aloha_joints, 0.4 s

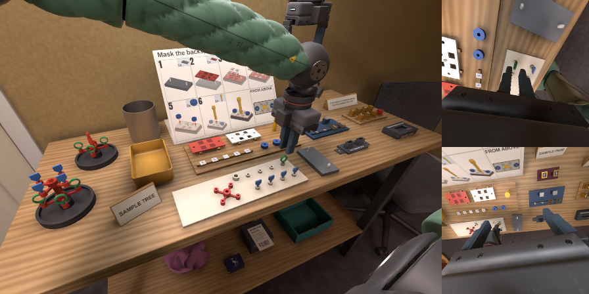R joints -3 113 22 110 -62 99 -153, 574 -547 266, 0 0 -100, 0 -100 0, 110. L joints 124 -16 -101 95 -57 69 9, 438 -418 72, 0 0 -100, -100 4 0, 16. Torso joints 475. Camera 135 -52 391, 71 -39 -59, -48 -88 0
[2.169, -0.276, -1.763, 1.666, -1.004, 1.201, 0.164, 0.14, -0.047, 1.975, 0.388, 1.920, -1.079, 1.722, -2.665, 1.00, 0.475]

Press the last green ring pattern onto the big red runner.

[2.157, -0.283, -1.778, 1.673, -1.019, 1.180, 0.173, 0.14, -0.044, 1.972, 0.387, 1.921, -1.080, 1.723, -2.665, 1.00, 0.476]
